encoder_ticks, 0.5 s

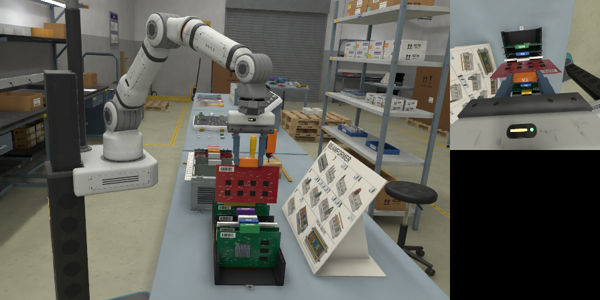R joints 75 38 72 0 70 -140, 231 -615 288, 0 -1 -100, -91 42 -1, 49. Torso joints 594. Base. Camera -250 -1379 549, 46 85 -26, 88 -46 5
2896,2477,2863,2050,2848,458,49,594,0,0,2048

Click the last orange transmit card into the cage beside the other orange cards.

2811,2315,3132,2051,2744,542,40,594,0,0,2048
